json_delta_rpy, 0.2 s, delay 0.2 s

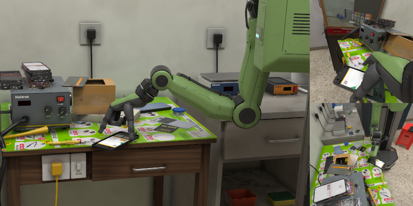R 515 -164 31, 21 34 -92, 85 -53 0, 70, tips 15 -12 123, 15 102 125, 7 43 74, -10 40 66. Camera 461 1363 527, -4 -97 -25, -100 3 3

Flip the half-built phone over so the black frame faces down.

{"arm": {"position": {"x": -1.7, "y": 4.1, "z": 0.0}, "rotation": {"roll": -2.2, "pitch": -4.8, "yaw": 3.1}, "grip": 0.50, "thumb": {"thumb_x": 0.0, "thumb_y": 10.5, "thumb_z": -1.2}, "index": {"index_x": 0.0, "index_y": -10.1, "index_z": 0.8}}}
